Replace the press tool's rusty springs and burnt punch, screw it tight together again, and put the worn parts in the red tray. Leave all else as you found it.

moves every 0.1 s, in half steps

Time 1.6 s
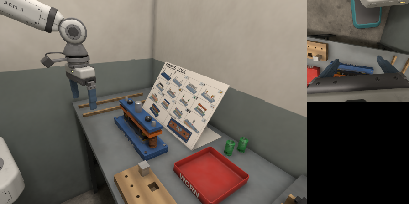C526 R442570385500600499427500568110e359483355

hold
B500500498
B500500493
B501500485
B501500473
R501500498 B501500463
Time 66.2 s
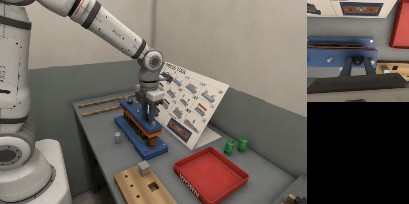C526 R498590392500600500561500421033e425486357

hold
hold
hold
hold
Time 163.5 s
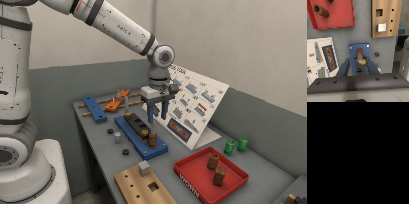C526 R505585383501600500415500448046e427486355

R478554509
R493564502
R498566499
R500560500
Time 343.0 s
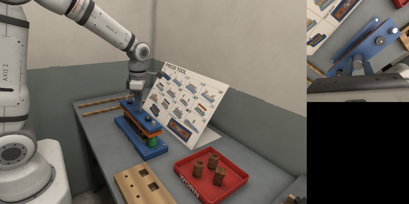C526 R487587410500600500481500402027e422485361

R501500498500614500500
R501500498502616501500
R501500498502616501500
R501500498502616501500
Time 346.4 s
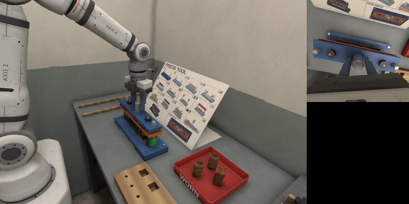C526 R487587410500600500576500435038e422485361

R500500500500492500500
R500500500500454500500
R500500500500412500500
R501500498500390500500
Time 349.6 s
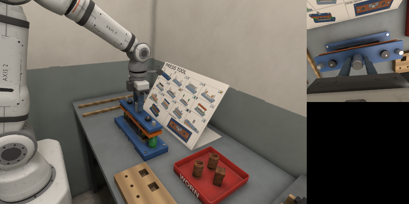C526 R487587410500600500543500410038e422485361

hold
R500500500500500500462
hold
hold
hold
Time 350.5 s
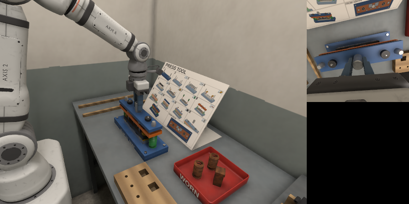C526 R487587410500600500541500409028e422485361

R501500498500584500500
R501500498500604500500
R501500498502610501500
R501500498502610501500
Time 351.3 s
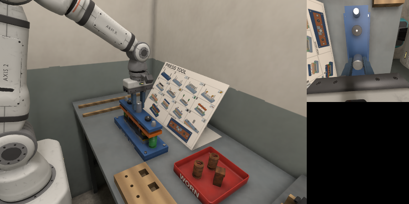C526 R487587410501600499413500451028e422485361

R500500497502610501500
R500500497502610501500
R500500497503610500500
R500500497503610500500
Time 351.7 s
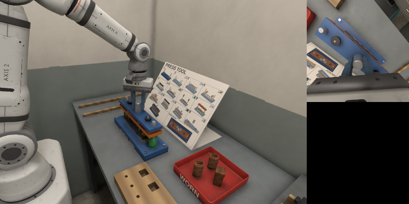C526 R487587410500600499404500529028e422485361

R500500497503610500500
R500500497503610500500
R498500499503610500500
R498500499502610501500
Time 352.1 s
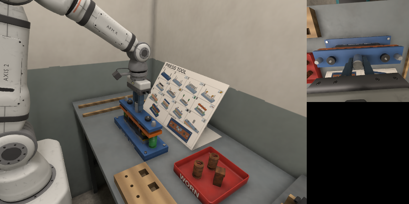C526 R487587410500600499454501589028e422485361

R498500499502610501500
R498500499502610501500
R498500499502610501500
R498500499503610500500
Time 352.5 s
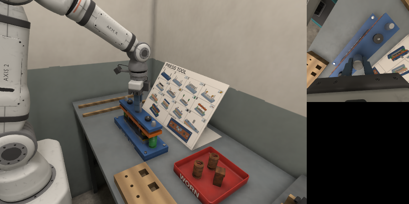C526 R487587410500600499531501595028e422485361

R500500500503604500500
R501500498500568500500
hold
hold
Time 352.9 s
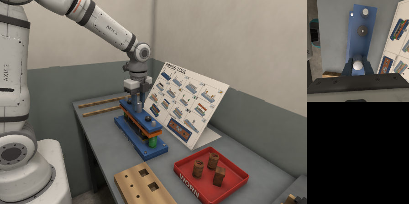C526 R487587410500600499571501570028e422485361

hold
R498500499502504501510
hold
hold
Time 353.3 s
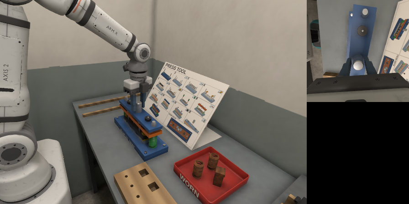C526 R487588410499600500572501569038e422485361

hold
hold
hold
R500480500500492497500
R500460500500484497540
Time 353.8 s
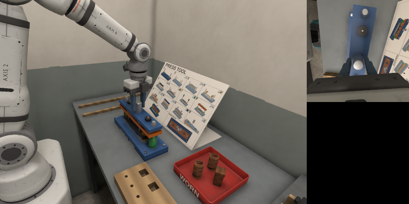C526 R487586410500600500571500570038e421485360

R498438499500480500540
R495422496500480500540
R481412489500480500540
R461412476500480500532
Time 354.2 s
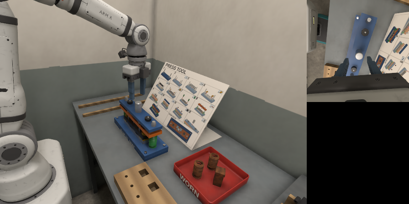C526 R485571409500600500560500580057e415484356

R437434461500480500500
R420460451499480502500
R412482447499480502500
R415498450500482500500
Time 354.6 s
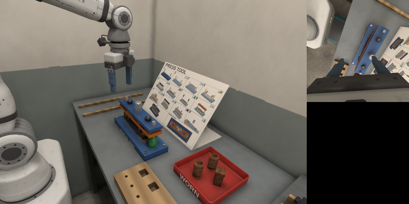C526 R470561399500600500548500588080e399483343

R434510461500482500500
R457512473499482502500
R481510489499488502500
R492504497
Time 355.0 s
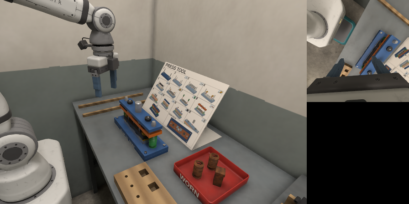C526 R460563393500600500537500593080e390484336

hold
hold
hold
hold
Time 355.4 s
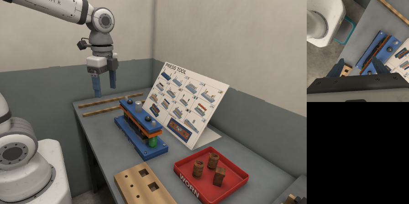C526 R459563393500600500537500593080e390484336

hold
hold
hold
hold
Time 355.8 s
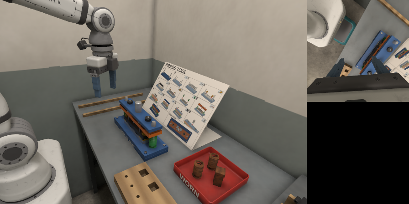C526 R459563393500600500537500593080e390484336

hold
hold
hold
hold
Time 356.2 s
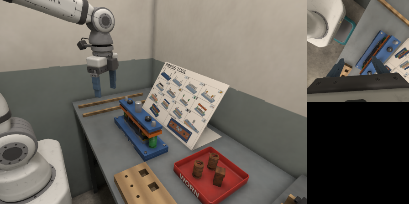C526 R460563393500600500537500593080e390484336

done
